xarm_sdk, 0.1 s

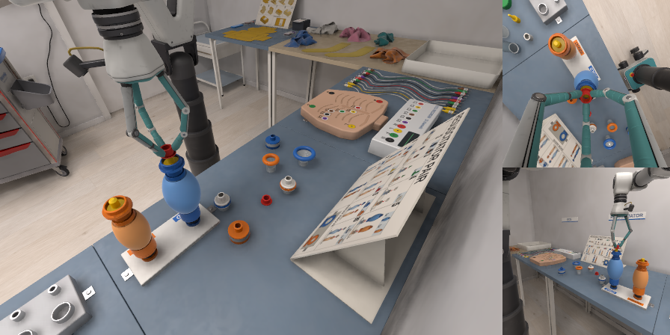R 443 -335 262, 0 0 -100, -47 88 0, 18, tips 0 -16 199, 13 7 199, -14 8 199. Base. Camera 844 -484 540, -54 52 -67, 73 68 -6
arm.set_servo_cartesian([443.3, -334.5, 261.9, -179.9, 0.0, -151.8])
arm.set_gripper_position(89)
arm.move_thumb(0.0, -15.7, 198.8)
arm.move_index(13.1, 7.5, 199.3)
arm.move_middle(-13.9, 7.8, 199.1)
base.move(0.0, 0.0, 0.0)

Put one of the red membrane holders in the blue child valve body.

arm.set_servo_cartesian([442.4, -334.4, 254.5, -179.9, 0.0, -151.8])
arm.set_gripper_position(17)
arm.move_thumb(0.0, -6.3, 195.9)
arm.move_index(-0.6, 0.2, 194.3)
arm.move_middle(-1.4, 0.4, 194.4)
base.move(-0.1, 0.1, 0.0)
